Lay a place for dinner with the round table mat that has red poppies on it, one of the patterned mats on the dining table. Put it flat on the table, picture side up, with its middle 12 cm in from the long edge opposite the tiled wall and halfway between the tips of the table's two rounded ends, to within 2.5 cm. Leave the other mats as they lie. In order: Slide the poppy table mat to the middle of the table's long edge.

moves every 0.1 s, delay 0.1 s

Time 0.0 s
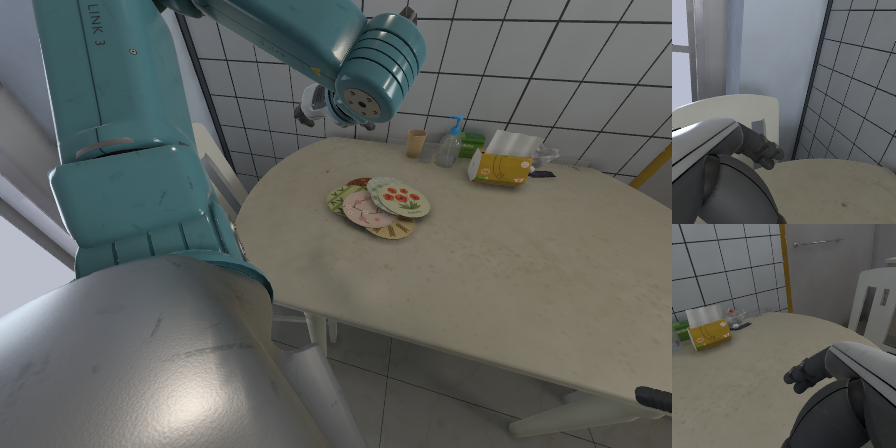C544 R586566267471568568592500539096t515488623i521606624m504606625e594574165 L501542363529564572593500463096t515512623i521394624m504394625e446490331

hold
Lm500502500
Li498500500m500519499
Li496500500m500544485
Li495500500m501556462
Li496500500m502543456
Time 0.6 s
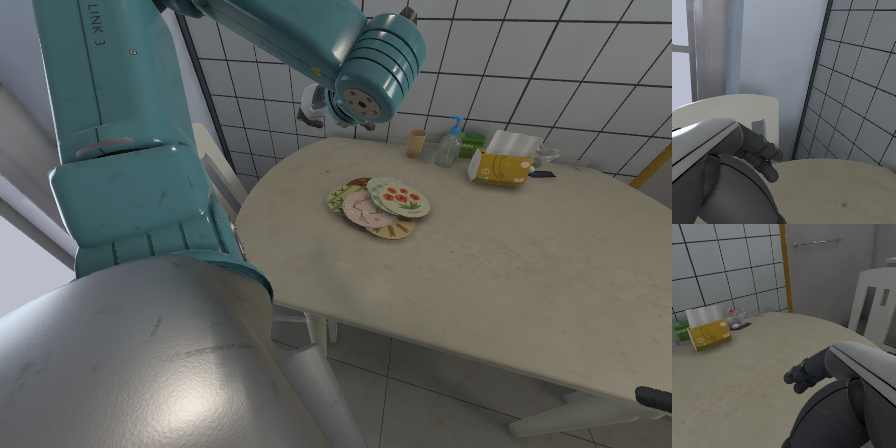C544 R586566267471568568592500539096t515488623i521606624m504606625e594574165 L501542363529564571593500463087t515512623i519395624m504425619e446490331

Lm502520467
hold
Lm501502493
Li499503501m500500495
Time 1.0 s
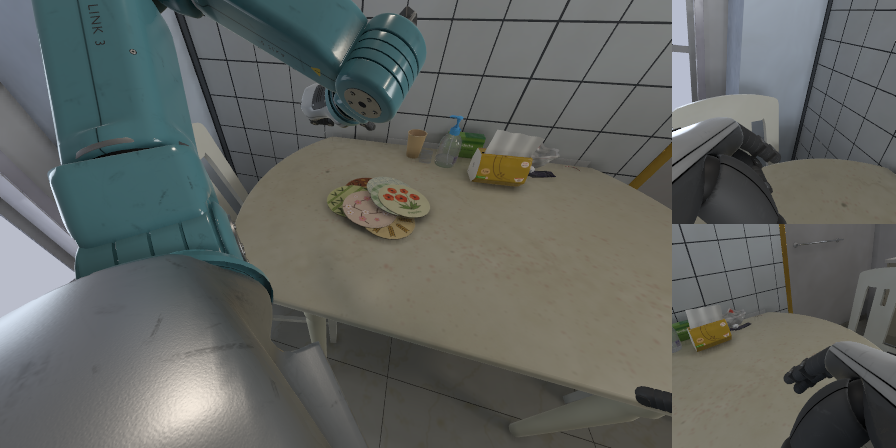C544 R586566267471568568592500539096t515488623i521606624m504606625e594574165 L501542363529564571593500463072t515512623i516395624m506456579e446490331

L496501503498499496500t500494501i500511501m500500496e490502498
L491503508495497491500t500489502i500516500e478507497
L489508513491495484500t500488501i500513497e471510494
L493513517487493479500t500489500i500511490e468518499
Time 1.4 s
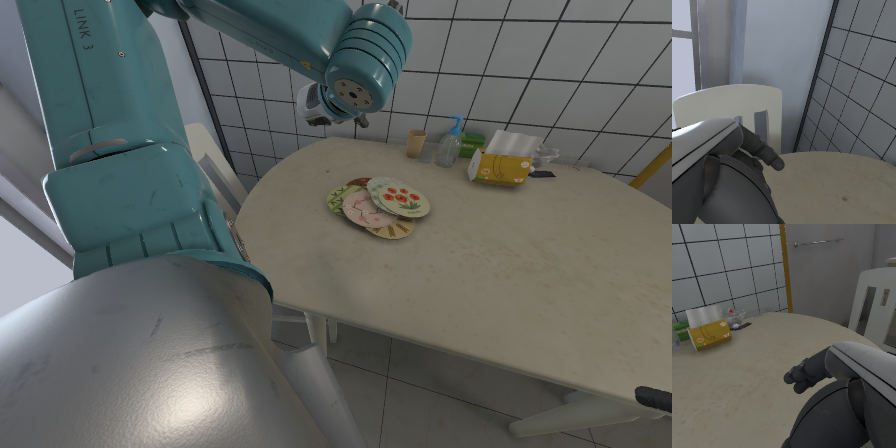C544 R586566267471568568592500539096t515488623i521606624m504606625e594574165 L499543365533565569593489466057t515505625i515408625m506456574e442492331

L501517520483492474500t500490494i500505492e471531508
L510523524481492472500t500489487i500504492
L518526527479491471500t500492488i500503493
L523528528478489471500t500497494
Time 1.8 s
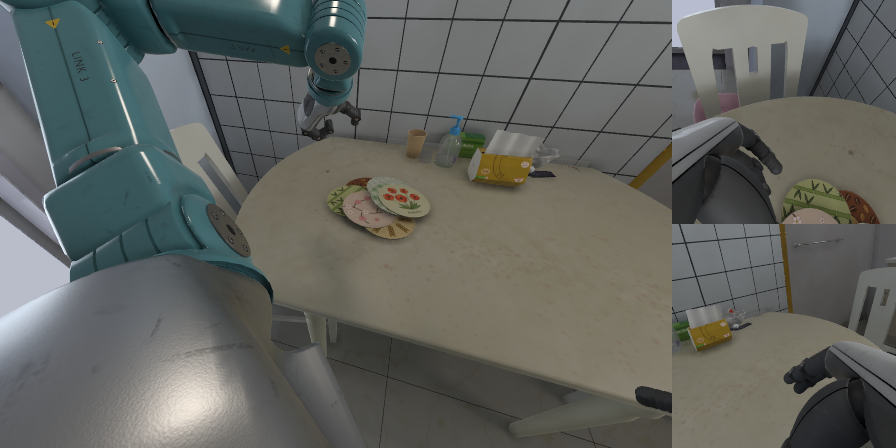C544 R586566267471568568592500539096t515488623i521606624m504606625e594574165 L501552374551564557584448485039t516490617i515417615m506456574e430504333

L524529528478488472500t500498498i500502499
L525531528477487474500t500498496i500501499
L524531528477485474500t500498496
L522532527478483475500
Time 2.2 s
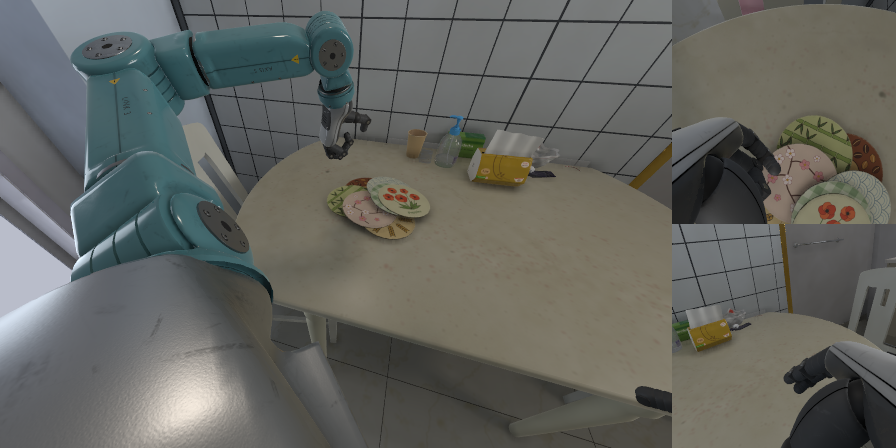C544 R586566267471568568592500539096t515488623i521606624m504606625e594574165 L512564386566558547555419522034t516487611i516420611m506456574e430522342

L519529524480482475500
L518527522480481474500
L517523521481480474500
L516520519482480474500
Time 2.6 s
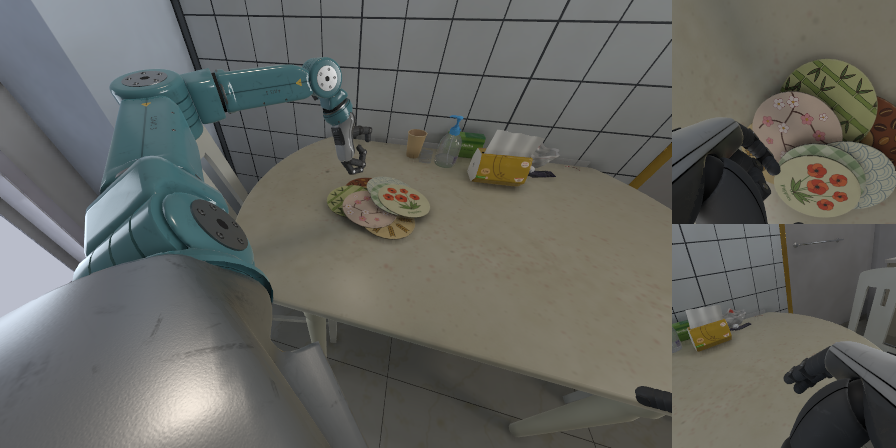C544 R586566267471568568592500539096t515488623i521606624m504606625e594574165 L521576396573546550512419557033t516486609i516420610m506456574e432532345

L515515517483479474500
L514511515484478474500
L514509512484477475500
L514508511484476475500
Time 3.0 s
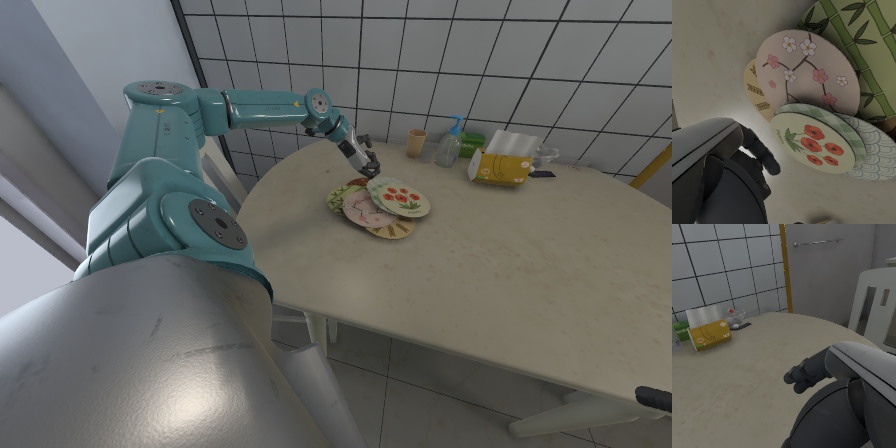C544 R586566267471568568592500539096t515488623i521606624m504606625e594574165 L528582404570532564463440571033t516486609i516420610m506456574e433535346

L513509510484475477500
L511511510484474479500
L508510508486479485500
L504507504491487493500
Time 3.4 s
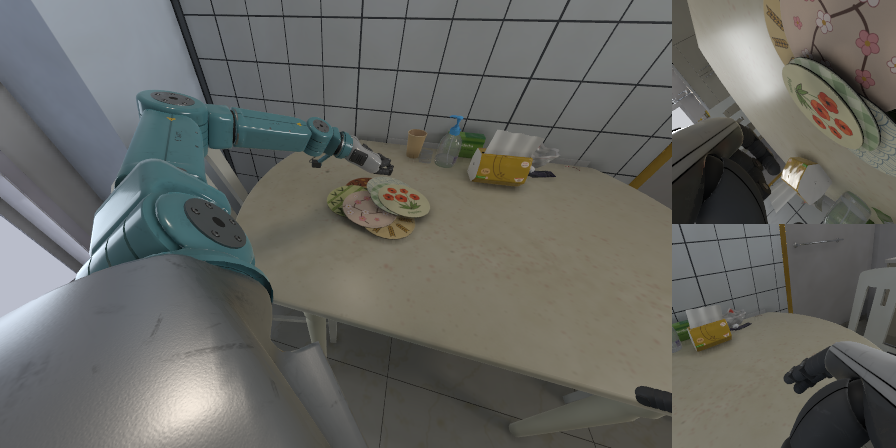C544 R586566267471568568592500539096t515488623i521606624m504606625e594574165 L532586409553529580424475560033t516486609i516420610m506456574e434539347

L502504501496493497500
L502503501497496498500
L502503501497496498500
L502503501497495498500
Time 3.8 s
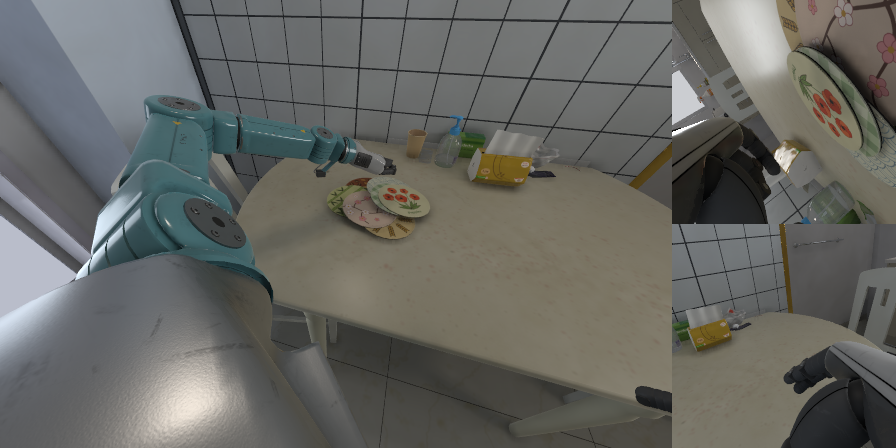C544 R586566267471568568592500539096t515488623i521606624m504606625e594574165 L533588410546532583417483553033t516486609i516420610m506456574e435541347

L502503501497495498500
L502503501497496497500
L503502501497496497500
L502503501497495498500
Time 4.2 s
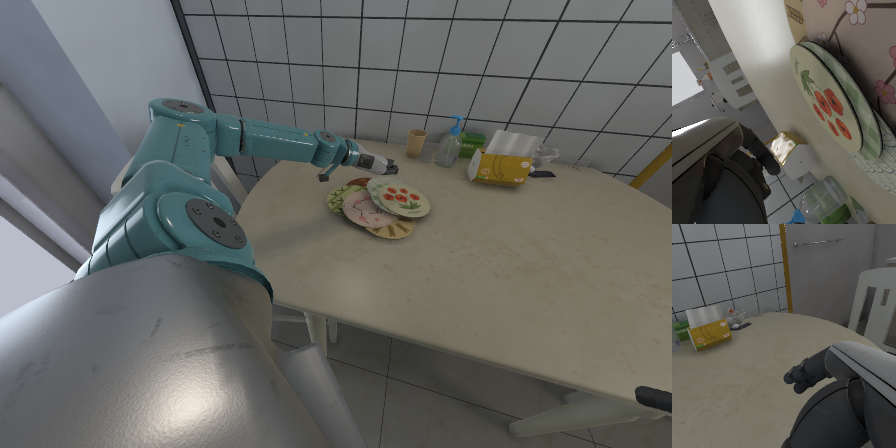C544 R586566267471568568592500539096t515488623i521606624m504606625e594574165 L533589411541535584413489547033t516486609i516420610m506456574e436542348

L501505501496495499500
L501505501496495499500
L503508503493491498500e506509501
L508517505485482498500e511527502
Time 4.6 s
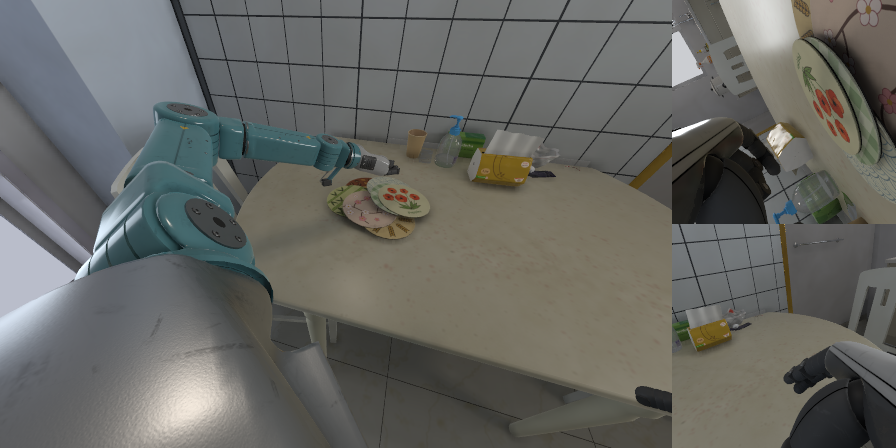C544 R586566267471568568592500539096t515488623i521606624m504606625e594574165 L534591411535538585409494541033t516486609i516420610m506456574e437544348

L512526506478475499500e520539503
L514531507474471501500e531542503
L519523509473472503500e544537504
L521515510472474505500
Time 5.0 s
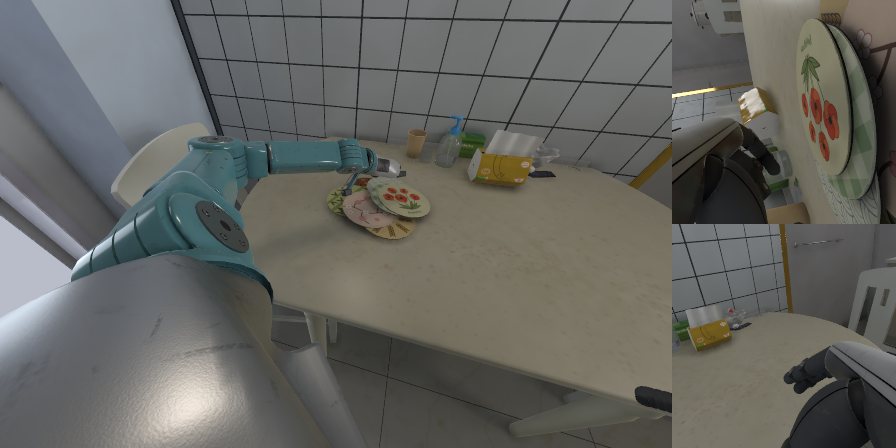C544 R586566267471568568592500539096t515488623i521606624m504606625e594574165 L538603414506564577400502506033t516486609i516420610m506456574e445557349

L520508510472477505500
L516502509475480503500
L511498506478484502500
L506497504483488501500
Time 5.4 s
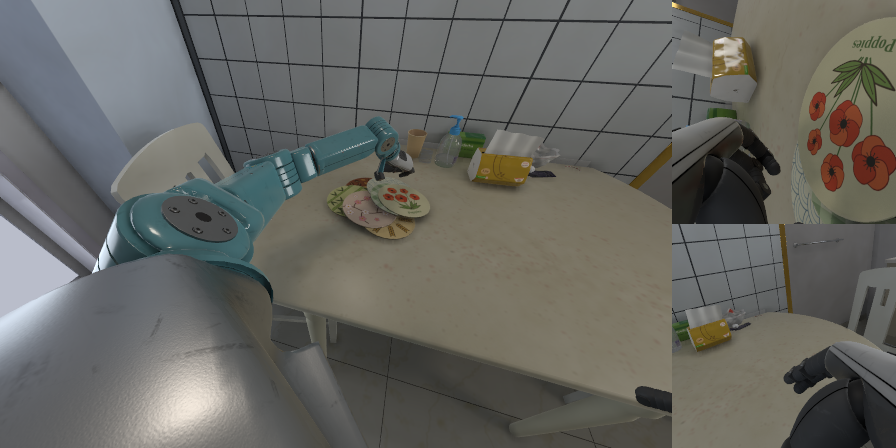C544 R586566267471568568592500539096t515488623i521606624m504606625e594574165 L544607417482588544403492475033t516486609i516420610m506456574e469565351

L503498502488492500500
hold
L500500500499499500500
hold
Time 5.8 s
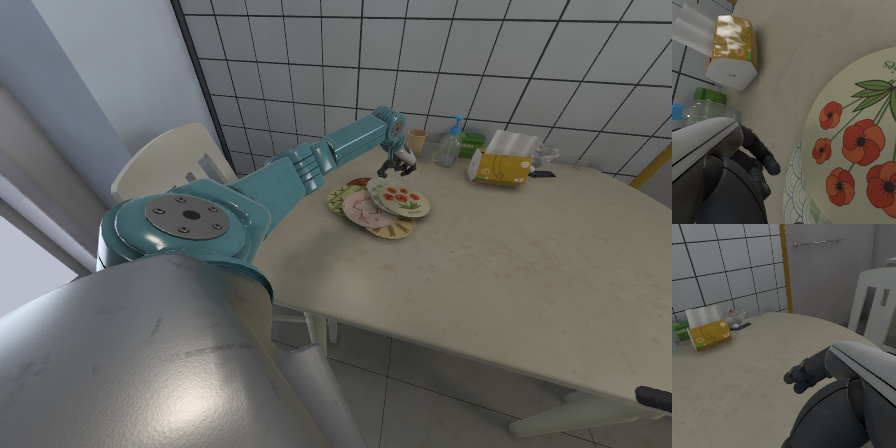C544 R586566267471568568592500539096t515488623i521606624m504606625e594574165 L546606417478593528406488467033t516486609i516420610m506456574e480563350

hold
L500500501
hold
L500504501
L499509502500499500500
L498513503500499501500
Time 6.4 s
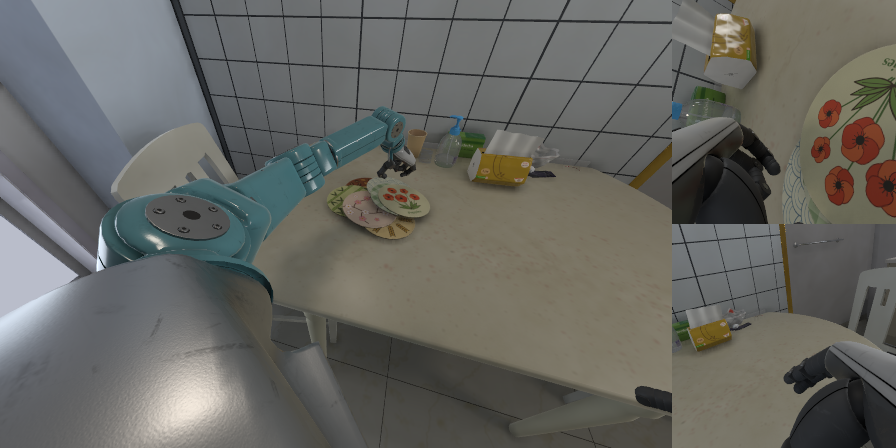C544 R586566267471568568592500539096t515488623i521606624m504606625e594574165 L545608417478593528406488467033t516486609i516420610m506456574e480563350

L499515503
L500514502
L500512501
L499509500
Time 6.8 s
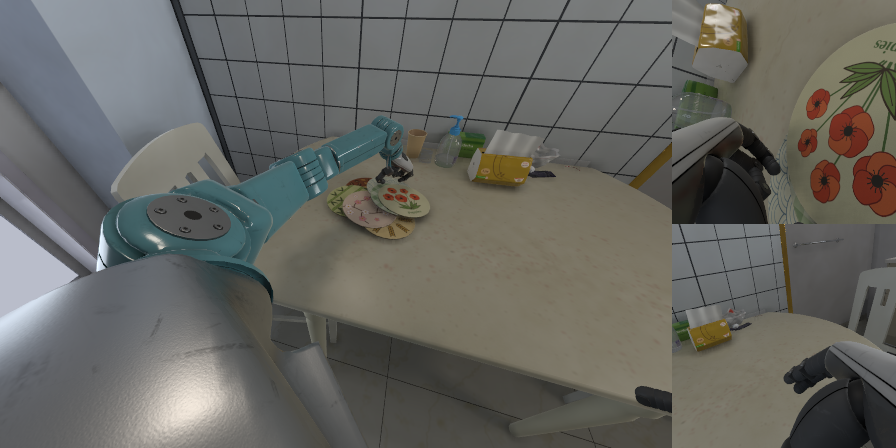C544 R586566267471568568592500539096t515488623i521606624m504606625e594574165 L545614418477593528407487467033t516486609i516420610m506456574e482564349

L500506500
hold
L500501500
hold
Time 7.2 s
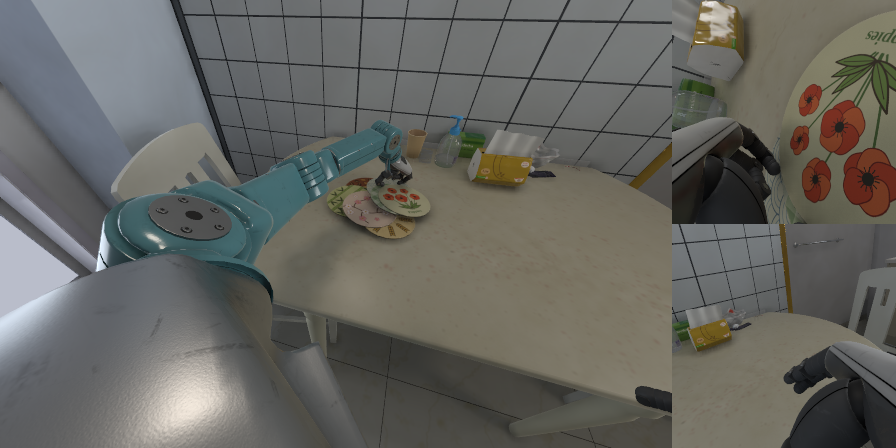C544 R586566267471568568592500539096t515488623i521606624m504606625e594574165 L545616418477593528407487467033t516486609i516420610m506456574e482565349

hold
L501499497
L503498494
L505499490
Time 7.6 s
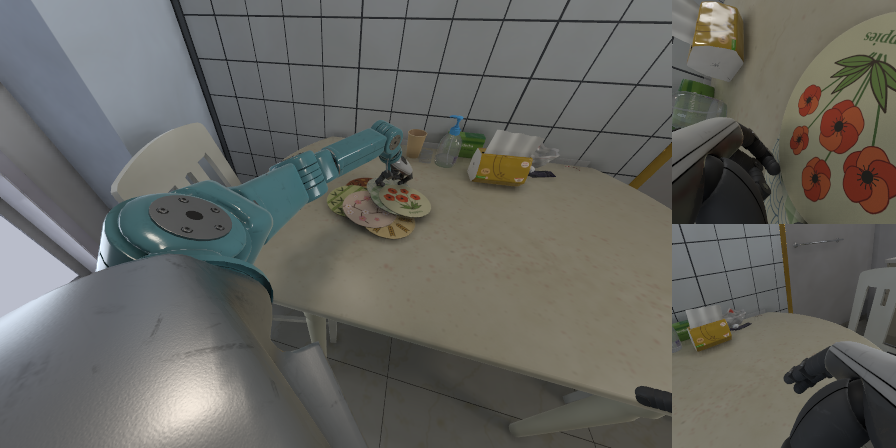C544 R586566267471568568592500539096t515488623i521606624m504606625e594574165 L545615417477593528407487466033t516486609i516420610m506456574e482566349

L508500488
L512501484
L515502480
L517503476
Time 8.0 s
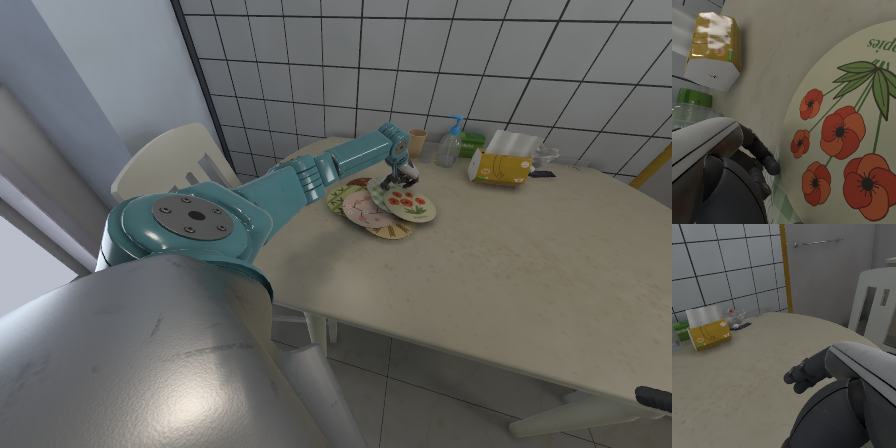C544 R586566267471568568592500539096t515488623i521606624m504606625e594574165 L549615411477593528407487467033t516486609i516420610m506456574e481567349

L519503474
L520503473i500499500
L521503473
L519504474499500503500
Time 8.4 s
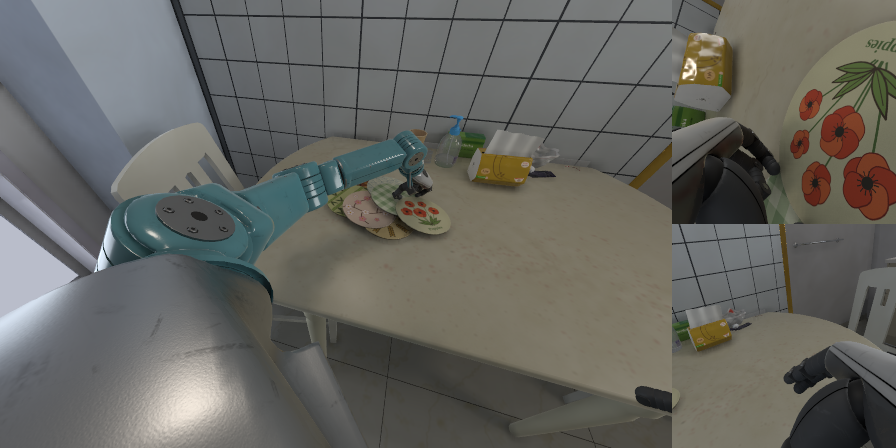C544 R586566267471568568592500539096t515488623i521606624m504606625e594574165 L557617400477593528407487466033t516486609i515420610m506456574e482570347

L518505476498500506500
L517504479498500505500
L515503480
L511503483499500503500
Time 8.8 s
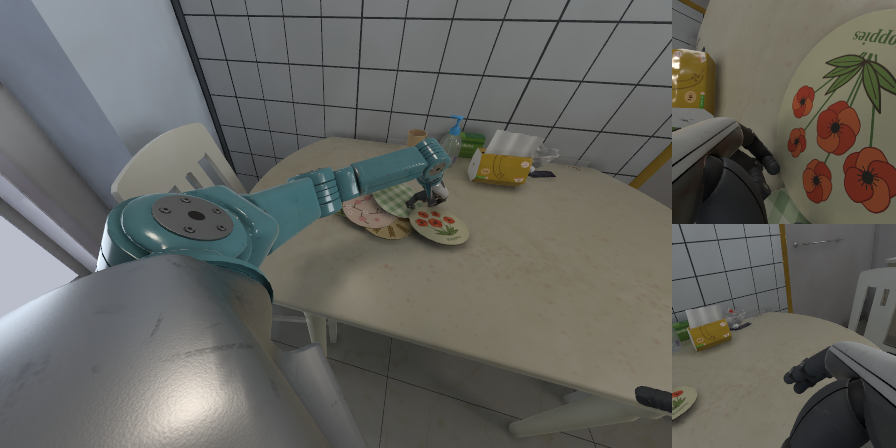C544 R586566267471568568592500539096t515488623i521606624m504606625e594574165 L565618391471592526408481467033t516486609i515420610m506456574e489571345

L507503486499500503500e509498497
L504503491501500497500e494502501
L501504493503500490500
L500505493504500488500
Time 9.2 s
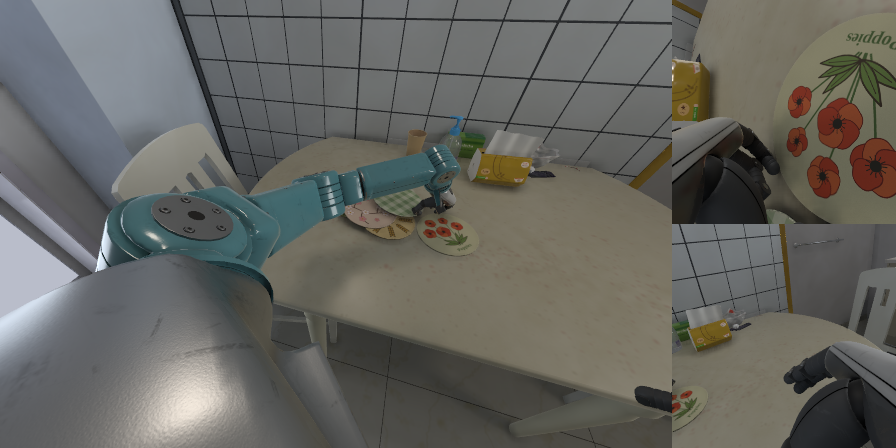C544 R586566267471568568592500539096t515488623i521606624m504606625e594574165 L568619385473592527407483466033t516486609i515420610m506456574e491572344

L501505491503501490500
L504505488503505491500i500500501
L508504485502510493500
L512503481501514496500
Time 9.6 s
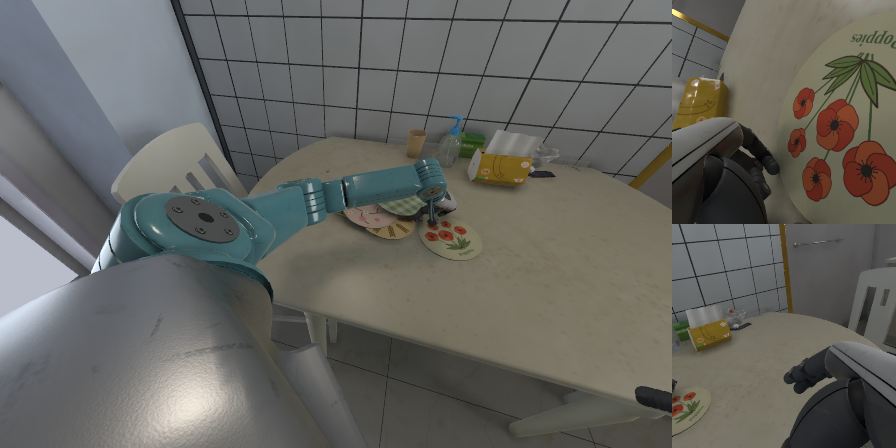C544 R586566267471568568592500539096t515488623i521606624m504606625e594574165 L570621381489594533405499470033t516486609i515420610m506456574e482576344

L515503478500517499500
L514503476500518500500
L513502475499519501500
L511503473499519501500
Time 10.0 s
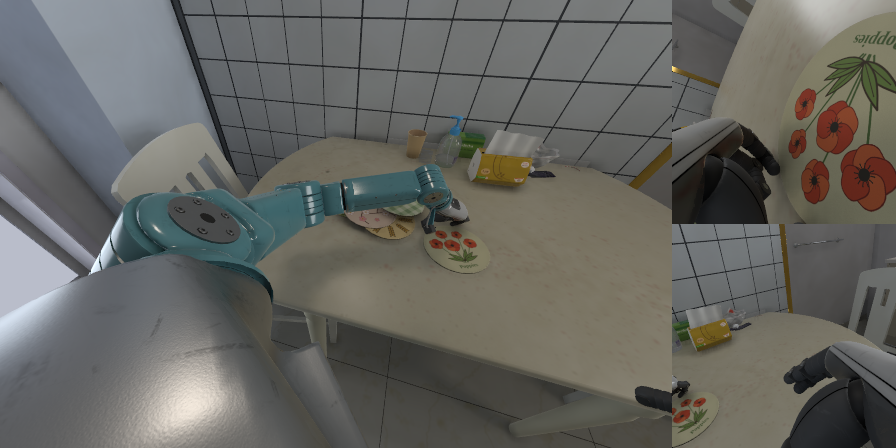C544 R586566267471568568592500539096t515488623i521606624m504606625e594574165 L576621372499594535400502494033t516486609i515420611m506456574e481577344

L509503472500517500500
L503503469500510500500
L497503466499504501500
L494503464
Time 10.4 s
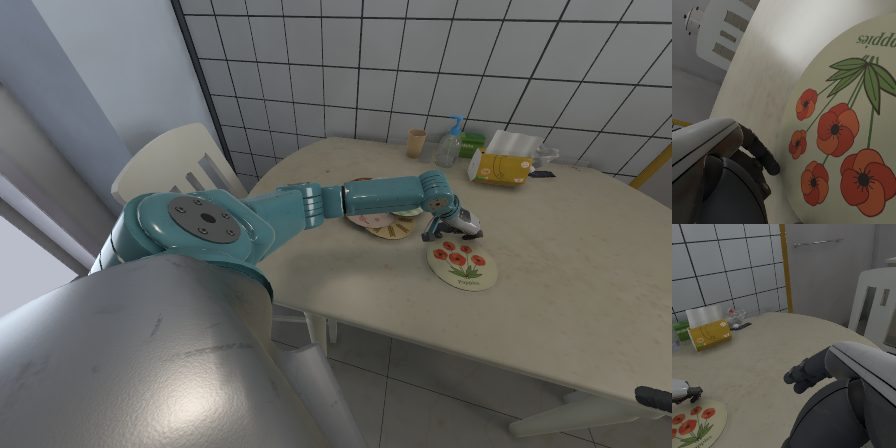C544 R586566267471568568592500539096t515488623i521606624m504606625e594574165 L579621360506594535401502512033t516486609i515420611m506456574e481578344

L494503465
L495503468
L496503472
L497503477i500500499e500502498
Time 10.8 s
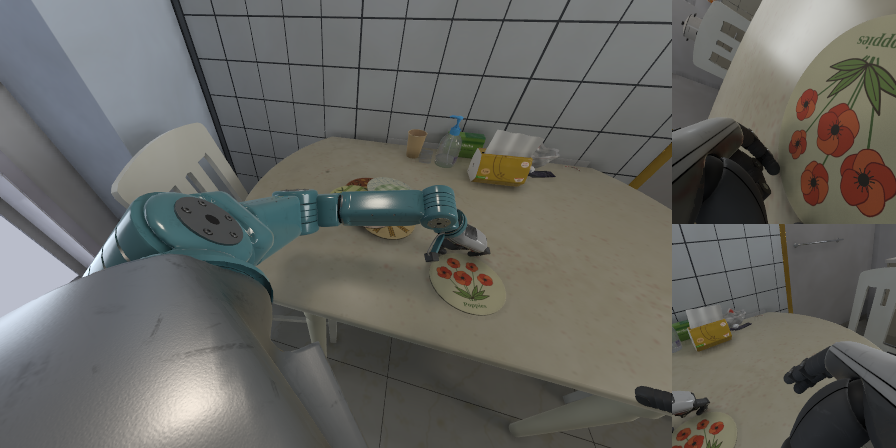C544 R586566267471568568592500539096t515488623i521606624m504606625e594574165 L577621346506594534401502513033t516486609i515419611m506456574e479581342

L497503482
L497502488
L498502492i500501500
Li500501501
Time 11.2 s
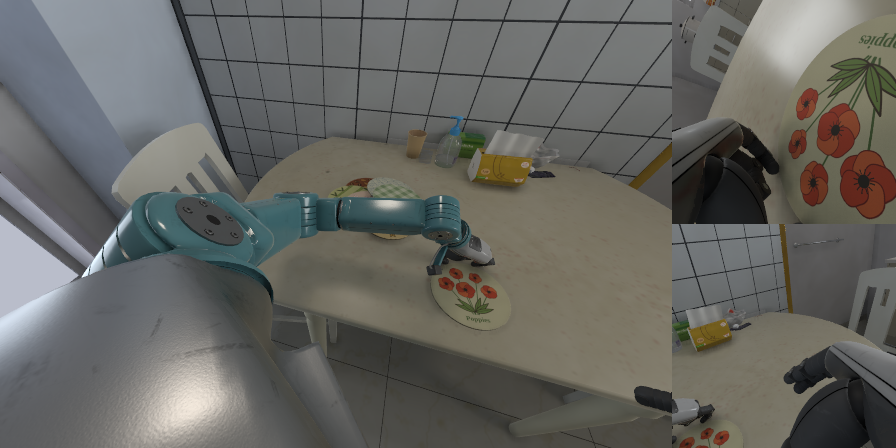C544 R586567267471568568592500539096t515488623i521606624m504606625e594574165 L576621340506594534401501513034t515486609i515419610m506456574e479582342

hold
L500502500t500501500
hold
L500501500t500503504i500498505
L499495502t500506510i500490514
L499487504t500511514i500486516
